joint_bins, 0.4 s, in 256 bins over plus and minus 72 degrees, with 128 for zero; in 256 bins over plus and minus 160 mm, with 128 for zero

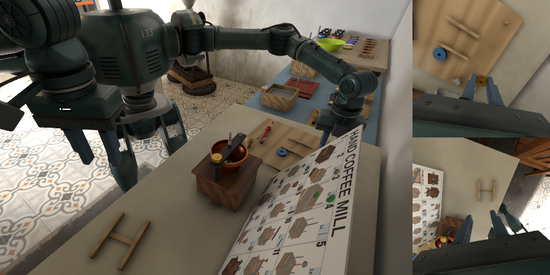R joints 108 27 -89 83 -75 101 87, 496 -118 273, 0 -1 -100, -50 -86 1, 40. L joints 92 59 -101 65 95 -82 -43, 523 471 87, -1 0 -100, 75 66 -1, 23. Torso joints 357. Base. Camera 804 -62 512, -72 32 -62, 42 91 -2

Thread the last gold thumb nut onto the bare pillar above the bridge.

128 128 128 127 128 129 128 92 143 132 128 153 129 116 205 1 126 128 128 128
